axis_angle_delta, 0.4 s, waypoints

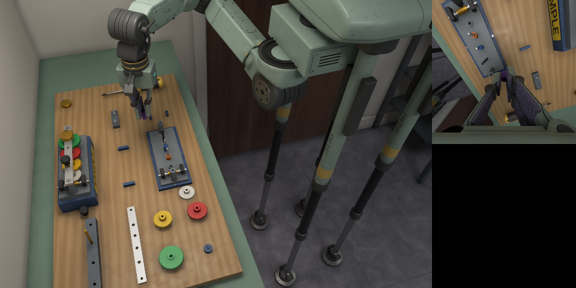R 582 -79 133, 1 -1 -100, 91 -42 1, 9. Base. Camera 634 658 791, -22 -63 -74, -95 33 1

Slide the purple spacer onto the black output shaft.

position: -3.6 3.6 -0.8; rotation: 0.32 0.33 0.89 2.0; gripper: 0.0
base: 0.0 0.0 0.0
